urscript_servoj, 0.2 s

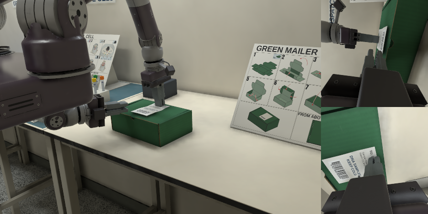R joints -24 64 3 81 -5 26 -61, 519 3 90, 11 0 -99, 99 -1 11, 3. L joints -39 54 79 72 23 -108 -81, 383 36 106, 95 -29 -8, -7 4 -100, 9. Torso joints 862. Base. Camera -275 -795 448, 67 67 -32, 69 -72 -6
servoj([-0.4164, 1.1186, 0.0535, 1.4125, -0.0960, 0.4572, -1.0647]) # right
rq_move(248) # right
servoj([-0.6732, 0.9460, 1.3734, 1.2527, 0.3991, -1.8932, -1.4208]) # left
rq_move(232) # left
set_torso([0.862])
set_base([0.000, 0.000, 0.0000])

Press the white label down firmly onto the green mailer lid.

servoj([-0.4172, 1.1011, 0.0844, 1.4006, -0.1010, 0.4558, -1.0575]) # right
rq_move(238) # right
servoj([-0.2210, 0.8513, 1.4747, 1.2914, -0.1711, -1.9560, -1.6512]) # left
rq_move(230) # left
set_base([0.000, 0.000, 0.0002])
